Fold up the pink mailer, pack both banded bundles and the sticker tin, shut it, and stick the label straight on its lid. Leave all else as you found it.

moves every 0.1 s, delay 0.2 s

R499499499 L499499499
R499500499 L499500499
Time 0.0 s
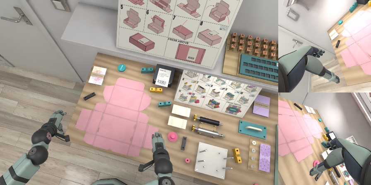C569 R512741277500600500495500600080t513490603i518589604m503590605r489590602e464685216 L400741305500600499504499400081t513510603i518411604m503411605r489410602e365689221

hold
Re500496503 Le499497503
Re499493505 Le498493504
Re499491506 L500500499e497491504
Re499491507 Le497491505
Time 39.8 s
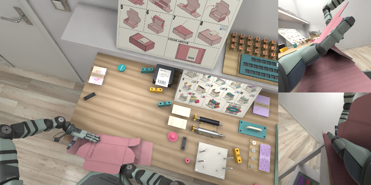C569 R444801262461591518417458536023t547587563i523621581m504626589r485621582e531722228 L414798284528572437406532495081t603497528i523379581m504370584r485376579e343717287

Li498509509m499498497r500501501
Li497510510m498495492r500502502
Rr497488511 Li497511511m498495493r500503503
Rr496492508 Lm498495492r501505505
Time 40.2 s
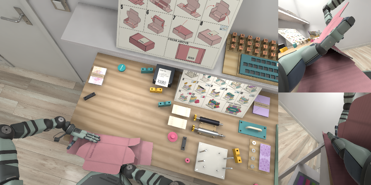C569 R444801262461590518417457536023t547587563i523621581m504626589r485622582e531722228 L414798284528572437405532495081t603497528i523378580m504368582r485376580e343717287

Rr496492507 Lm500500499r501506506
Li498512512m501504505r502507508
Rm500499500r496490509
Rm500503496r496493507
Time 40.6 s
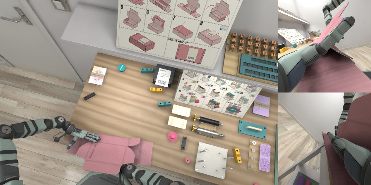C569 R444801262461590518417457536023t547587563i523621581m504626589r485622582e531722228 L415798284528572437406532495081t603497528i522379581m503368581r485378581e343717287

Rm500503496r496492507 Li501500500m501499498r501500500
Lm501495492r500500499
Li500500499r500500499
Lm502495492r500502502
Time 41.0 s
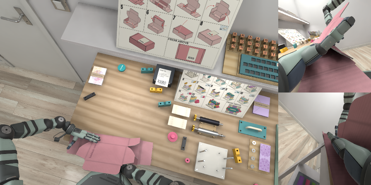C569 R444801262461590518417457536023t547587563i523621581m504626589r485622582e531722228 L414798284528572437406532495081t603497528i523377579m503368582r485377580e343717287

Li499504504m502495492r500505506
Rr496491508 Li498508509r500506508
Li498509511m499502503
Rr496491509 Li498507509m498506508
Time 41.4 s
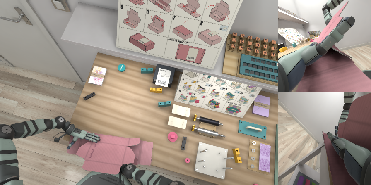C569 R444801262461590518417457536023t547587563i523621581m504626589r485622582e531722228 L414799284527572437405532495081t603497528i523377577m505363575r485376579e343717287

Rr496492508
hold
hold
hold
hold
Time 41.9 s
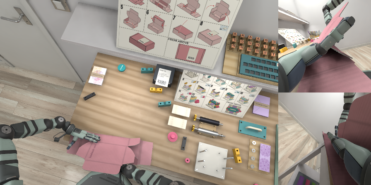C569 R444801262461590518417457536023t547587563i523621581m504626589r485622582e531722228 L414798284528572437406532495081t603497528i522378579m504369582r485377580e343717287

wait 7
Rr496492509
hold
hold
hold
Rr496491508
Rr495492507
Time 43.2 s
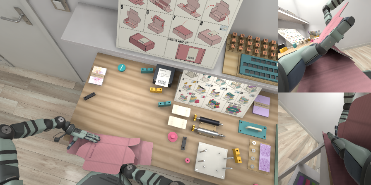C569 R444801262461590518417457536023t547587563i523621581m504626589r485621583e531722228 L414798284528572437406532495081t603497528i522378579m504369582r485377580e343717287

hold
Rr495493507
Rr496492507
hold
Rm500499500r496493507
Rm500503496r496492507
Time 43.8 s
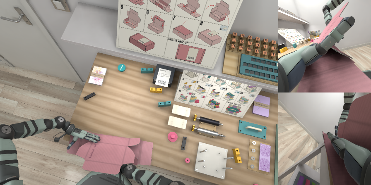C569 R444801262461590518417457536023t547587563i523621581m504626589r485622582e531722228 L414798284528572437406532495081t603497528i522378579m504369582r485377580e343717287

Rm500503496
hold
hold
Rr496492508
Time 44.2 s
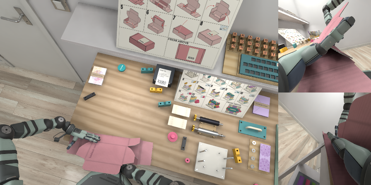C569 R444801262461591518417457536023t547587563i523621581m504626589r485622581e531722228 L414798284528572437406532495081t603497528i522378579m504369582r485377580e343717287

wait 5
Rr496491508
hold
hold
Rr496491509
hold
hold
hold
hold
Rr496492508
hold
hold
hold
Rr496493507
hold
hold
Rr496493507
hold
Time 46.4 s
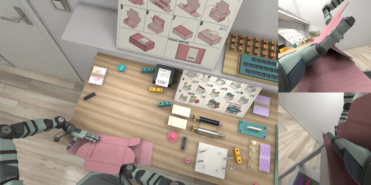C569 R444801262461590518417457536023t547587563i523621581m504626589r485622582e531722228 L414798284528572437405532495081t603497528i522378579m504369582r485377580e343717287

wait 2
Rr496493506
hold
Rr496492507
hold
Rr496491508
Rm500499500
Rm500503496r496491508
Rm500503496r497491509
hold
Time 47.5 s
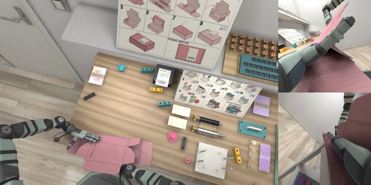C569 R444801262461591518417457536023t547587563i523621581m504625591r485621582e531722228 L414798284528572437406532495081t603497528i522378579m504369582r485377580e343717287

hold
hold
Rr496492508
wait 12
R508498493498498498500 L505499509502499503500
R513493487498496498500 L510494522505497502500
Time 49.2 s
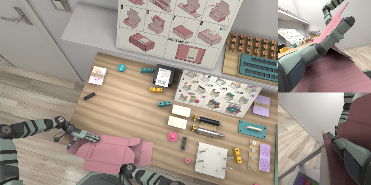C569 R444801262461590518417457536023t547587563i523621581m504626589r485622582e531722228 L414798284528572437405532495081t603497528i522378579m504369582r485377580e343717287

R510492480498496499500r497494506 L513492532508497501500i500501501m500502504r500501500
R503494476r498495504 L511492533511499500500i501498497m500502503r500498497
R499498478e506503490 L507494526511500500500i502496495
Rr499498501e503503495
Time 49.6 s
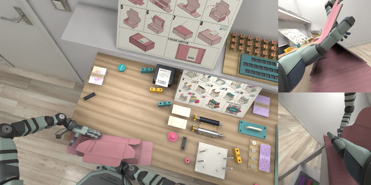C569 R447799257461591515415459532023t547587563i523621581m504626589r483616588e535718225 L418797294529577443405532494081t603497528i522381584m503369584r485381584e346716289

Rr499501499 Li501499499m500497496
Rr500502498 L499500499i500501501m500496495
Rr500503497 Li500502503
Rr501504497 Li500503505
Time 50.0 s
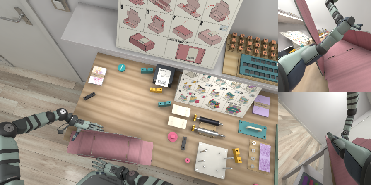C569 R446799253462591514415459532023t547587563i523621581m504626589r482613590e535718223 L419796299529581449405532497081t603497528i522378579m503372587r485379582e347715289

Rr501505496 Li500504505
R499501495r502505495 L501501504503500500500i501505505
R498505487m500499500r501505494 L502504514509500499500i502499499
R498508482m500503496r501504495 L504506521513500498500i502495494
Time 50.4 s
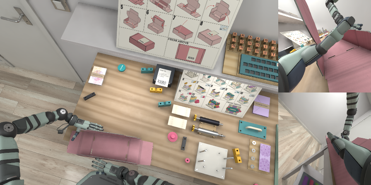C569 R446799253462591514415459532023t546587563i523621581m504626589r484618586e535719223 L419796299529581450405532497081t603497528i522382584m503370585r485379582e347715289

R498509480500501500500m500503496r501502498 L504507523515500498500i500495494
R498507484 L503505518511500498500i499497496m500499499
L501502509506500499500i499498497
Li500497496
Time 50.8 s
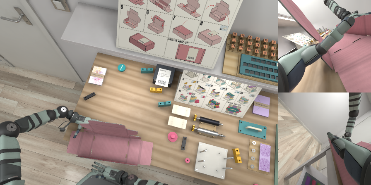C569 R445802246462591514415459533023t547587563i523621581m504626590r485622581e536723221 L421799308532588465406535503081t603497528i523380583m503370585r485379582e350716290

hold
Lm500501500
hold
Lm500501501
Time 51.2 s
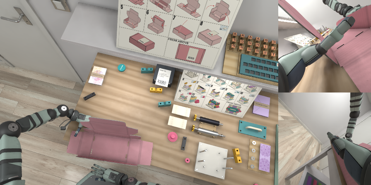C569 R445802245462591514415459533023t547587563i523621581m504626589r486622581e536723221 L421799310532589467407536504081t603497528i522380582m503370585r485379582e350716290

R504489498500499499500 L498500499502499500500
R512470497499498496500 L493500500505499501500
R522459504498496493500 L489499500507499502500
R529461516498495492500 L488499501508499502500
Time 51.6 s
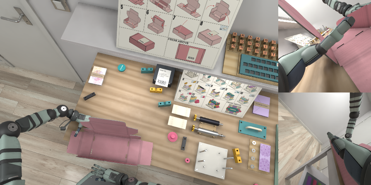C569 R447797244464592513414461532023t547587563i523621581m504626589r486622582e538717220 L420800310532590470406535504081t603497528i523379582m503371585r485379582e349715290

R529471529497494491500e499453498 L488499501508499502500
R524481541497494489500e488465512 L489500502509499502500
R519489549497494488500e478471526 L489500502509499502500
R515493552497494488500e473479532 L488500502508499502500
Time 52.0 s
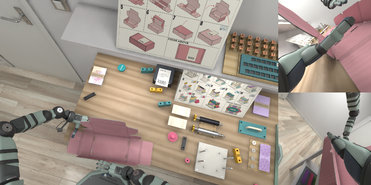C569 R459784255475597507407474526023t547587563i523621581m504626589r486622581e538697219 L415799311530594482405532507081t603497528i523379582m503371585r485379582e346710289

R511502548497494489500 L487499502508499502500
R507519538498496490500 L487499501508499502500
R503535524499498492500 L485499502507500503500
R501544511 L483498503504502505500
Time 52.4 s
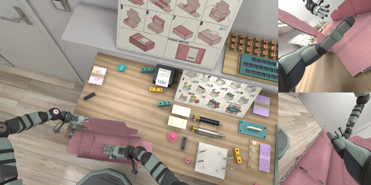C569 R465786275491600501402490520023t546587563i523621581m504626589r486622581e527692232 L410800313528596494405528509081t603497528i523379581m503371585r485379582e342707288

R501543503 L480497504502503506500
R501536499 L479496504501504507500
R501523499 L483497503501503506500
R501514497m499496504
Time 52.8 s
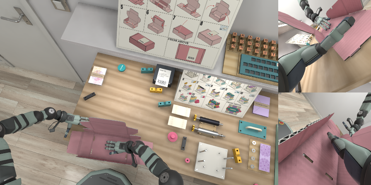C569 R465802279493600501402493519025t546587563i523621581m504630584r486622581e522703239 L401799315520598497403520514081t603497528i523379581m503371585r485379582e341702287

Ri500499501m499496505 L498500500
R500508497498500495500i500497503m499496505r500498503
Ri500498503m499495505r500497503 Li500499499
Ri500497504m499495506r500496504
